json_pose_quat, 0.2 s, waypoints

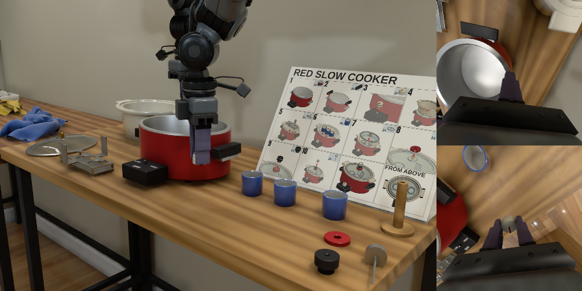R 204 -356 116, 0 0 -100, -46 -89 0, 31. L 423 -59 157, 0 0 -100, 100 5 0, 0. Base. Camera -361 -991 369, 67 69 -26, 72 -70 0
{"right": {"position": [0.204, -0.356, 0.116], "rotation": [0.001, -0.971, 0.239, 0.000], "gripper": 0.031}, "left": {"position": [0.423, -0.059, 0.157], "rotation": [0.001, -0.688, -0.725, 0.000], "gripper": 0.000}, "base": [0.000, 0.000, 0.000]}

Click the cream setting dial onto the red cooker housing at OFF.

{"right": {"position": [0.199, -0.299, 0.141], "rotation": [0.001, -0.985, 0.170, 0.000], "gripper": 0.020}, "left": {"position": [0.423, -0.058, 0.157], "gripper": 0.001}}
